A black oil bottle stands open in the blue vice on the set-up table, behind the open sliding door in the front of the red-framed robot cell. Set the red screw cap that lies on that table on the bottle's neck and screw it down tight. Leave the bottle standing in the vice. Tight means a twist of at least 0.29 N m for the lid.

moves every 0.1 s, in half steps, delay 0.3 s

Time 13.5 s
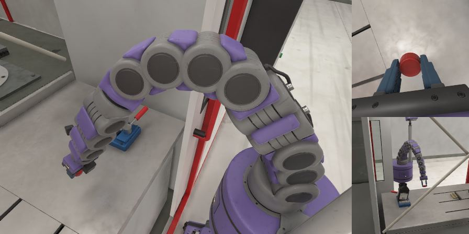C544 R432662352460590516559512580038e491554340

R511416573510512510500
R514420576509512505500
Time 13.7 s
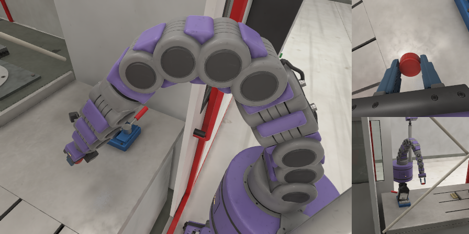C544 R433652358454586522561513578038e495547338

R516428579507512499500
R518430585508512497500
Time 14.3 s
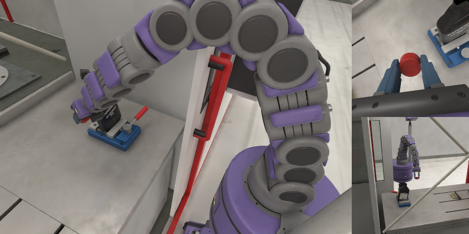C544 R437627382452581535570511571038e508533351

R523470581500512484500
R521482565499508486500
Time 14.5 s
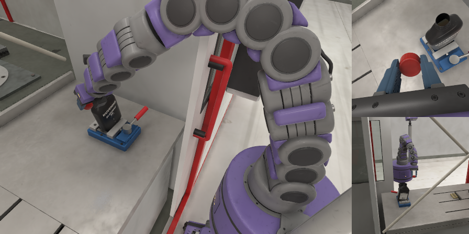C544 R439621391456582537572507569038e512531359

R516492546500506490500
R510496525
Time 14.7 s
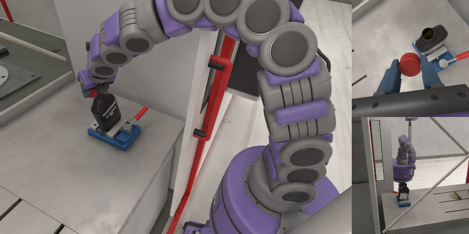C544 R441616401462584539575504565038e514531366

hold
R503498500502500499500
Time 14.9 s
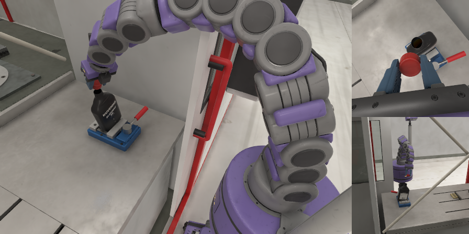C544 R443614408468586539578501563038e514532370

hold
hold
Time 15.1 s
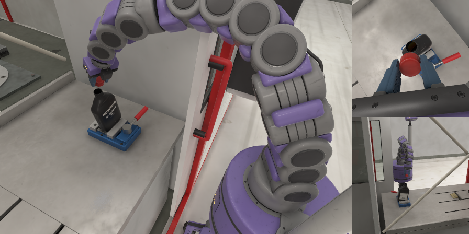C544 R443614411470587539578499562038e514532370

hold
hold
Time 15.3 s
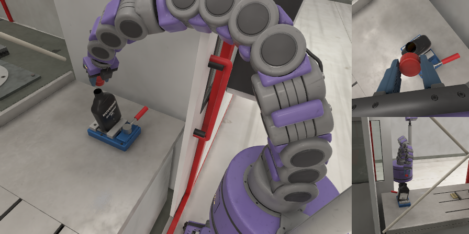C544 R444614412470587540579499562038e513532370

R503498498
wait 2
R496510508498502497500
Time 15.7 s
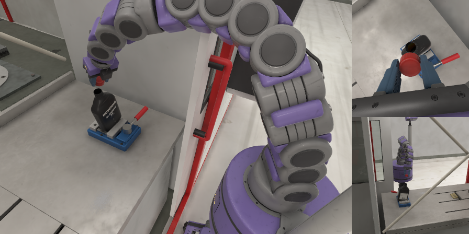C544 R444614411470587540579498562038e513532370

R488524517495502494500
R481540525495502491500
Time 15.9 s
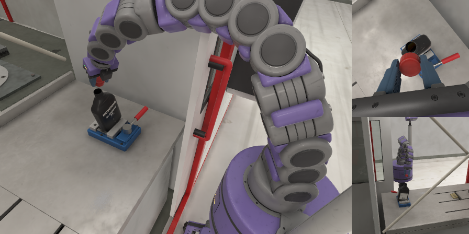C544 R444614411470587540579498562038e513532370

R483548526496504488500
R487550523496504488500
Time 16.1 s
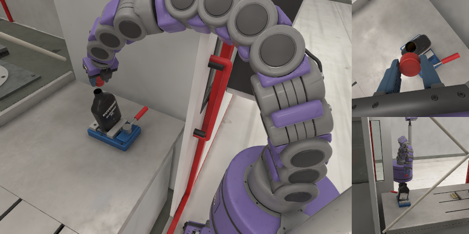C544 R443615412472588539579498562038e512533370

R492546516495502491500
R499534511498502494500
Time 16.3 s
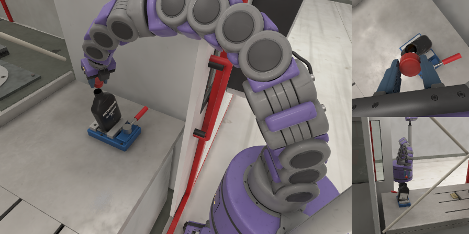C544 R441619414475589537579497561038e508538371

R503526508
R501514507
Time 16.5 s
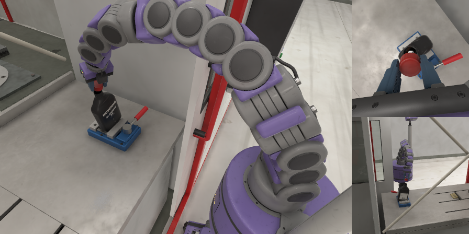C544 R439625417480591535580495560038e502544371

R501506507
R499502506
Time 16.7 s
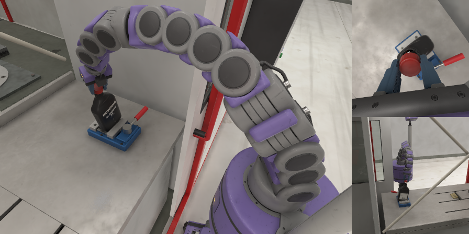C544 R439630418482592534580493560038e498547371

R498500504
R500500503499500498500
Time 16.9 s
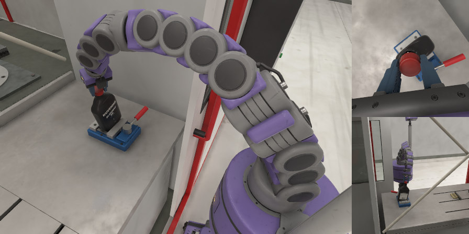C544 R438632419483592534580493560038e498549372

R501500504498500497500
R504502505493504488500
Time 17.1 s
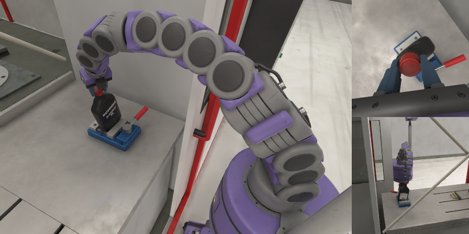C544 R438632420482592534580493560038e497550372

R502502503490506480500
R500500503488506479500
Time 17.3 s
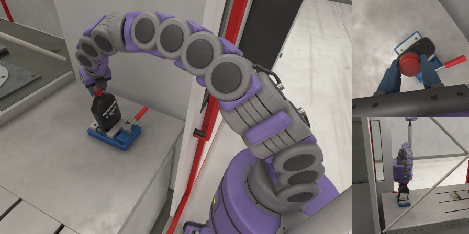C544 R437632420483593534580493560038e496550372

R501502502487506477500
R501502502488504479500e441570513
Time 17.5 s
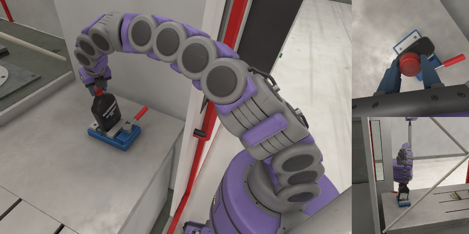C544 R438633420487594531580492559038e493552371

R502506499488504481500e454568526
R504504499491502489500
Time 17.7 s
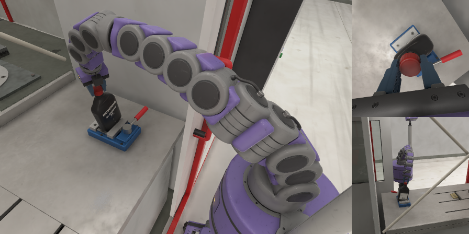C544 R437633421495596527581488558038e487557371

hold
R506498498
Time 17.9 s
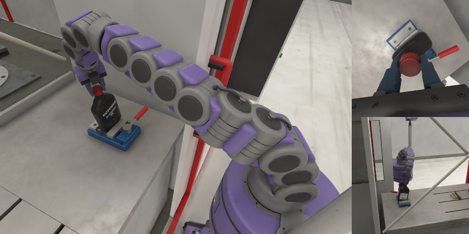C544 R437633421504597522581484557038e481563372

hold
hold
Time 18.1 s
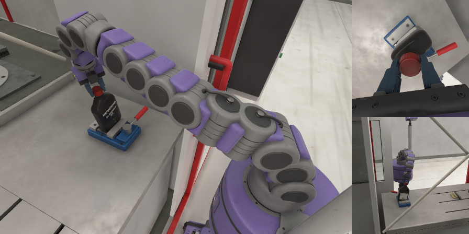C544 R437634420509598519580482557038e478568374

R501498502
R504506502
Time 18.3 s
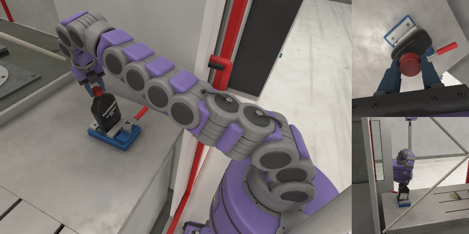C544 R437634420509598519580482557038e478568374

R505512503
R505512503
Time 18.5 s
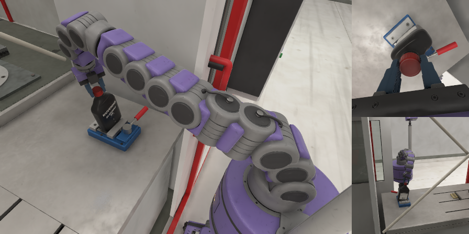C544 R437634420509598519580482557038e478568374

R505510503501506502500
R504508502502530506500
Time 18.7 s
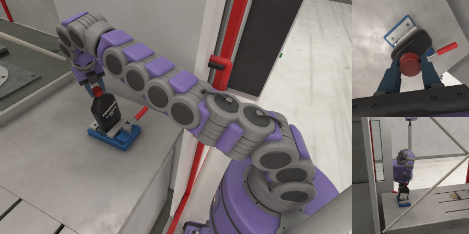C544 R437635421509598519580482557038e478568374

R501504502505554509500
R501502502505570513500
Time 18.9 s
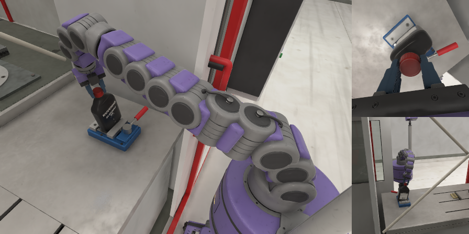C544 R437635421509598519580482557038e478568374

R503500500508580517500
R504500499509584518500
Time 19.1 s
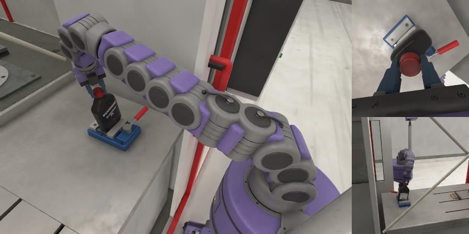C544 R438635421509598519586483549038e478569374

R503498500508584517500
R503498500508586517500
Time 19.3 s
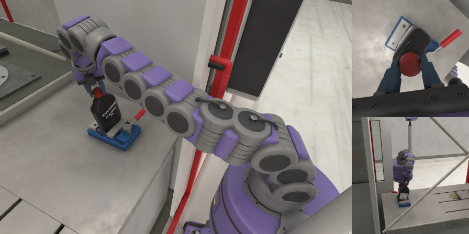C544 R437635421509598518596486526038e477575373

R504498502508584517500
R503498500508582517500
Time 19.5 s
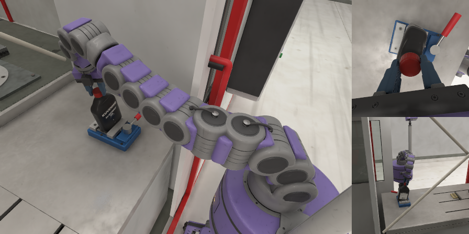C544 R437635421509598519600492494038e476580373

R503498500508584517500
R503498500508584517500
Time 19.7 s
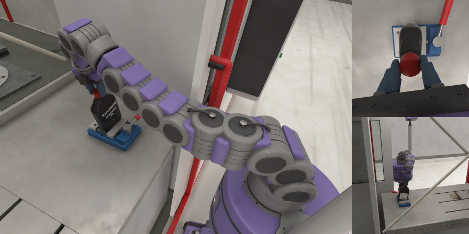C544 R437636421509598519593498463038e476581374

R503498500506582518500
R504498499506582518500
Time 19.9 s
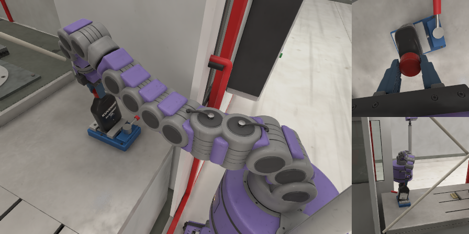C544 R437636421509598519577505437038e476582374

R504500499508582517500
R503500500508582517500
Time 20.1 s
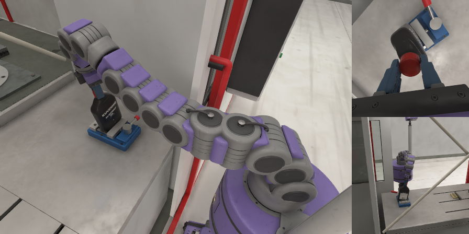C544 R437636421509598519553511416038e476583374

R503500500508584517500
R503500500508584517500
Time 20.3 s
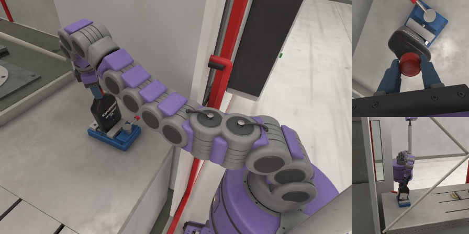C544 R437636421509598518524516404038e476583374

R503502500508584517500
R503500500509584518500
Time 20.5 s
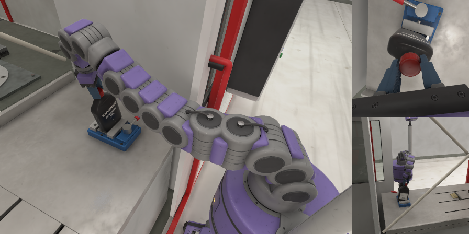C544 R437636421509598519493519402038e476583374

R503500500509582518500
R503500500508582517500
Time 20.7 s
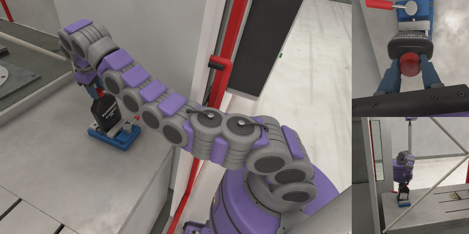C544 R437636421509598518462521410038e476583374

R501500502506582518500
R501500502508584517500
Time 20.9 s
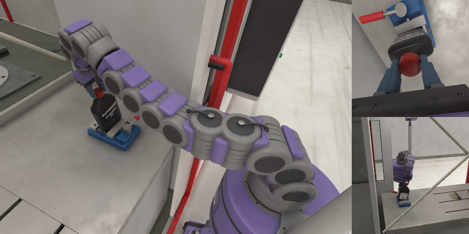C544 R438636421509598519434520427038e476583374

R503500500508582517500
R503500500509584518500
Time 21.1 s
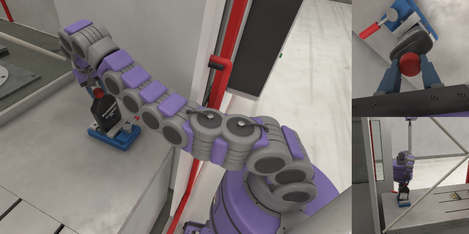C544 R438636421509598519419518444038e476583374

R503500500509582518500
R503498500508580517500
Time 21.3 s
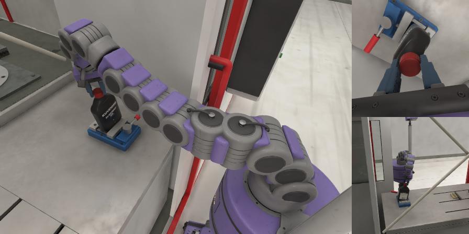C544 R437636421509598518403513480038e476582374

R503500500507572515500
R503500500505564513500
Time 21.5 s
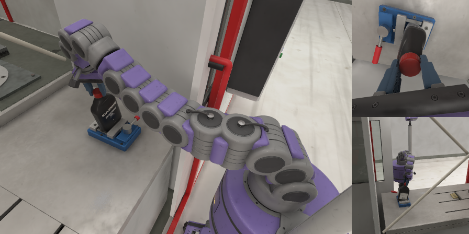C544 R437636421509598518401507512038e476583374

R502500499506552511500
R503500500505542509500
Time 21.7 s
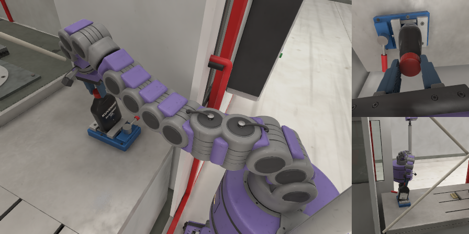C544 R437636421509598518409501541038e476583374

R503500500505536509500
R503500500503534508500
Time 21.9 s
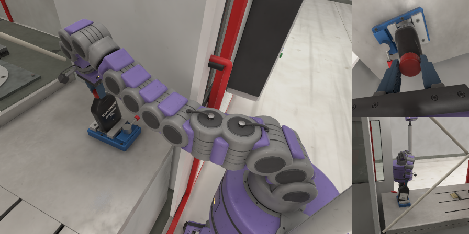C544 R438636421509598518421496562038e476582374

R503498500500496500500
hold
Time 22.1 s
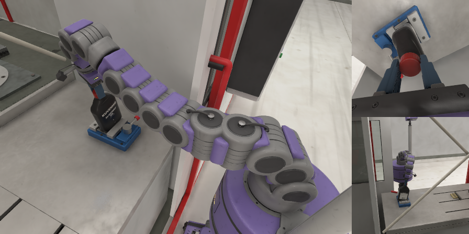C544 R437636421509598518432493573038e476583374

hold
hold
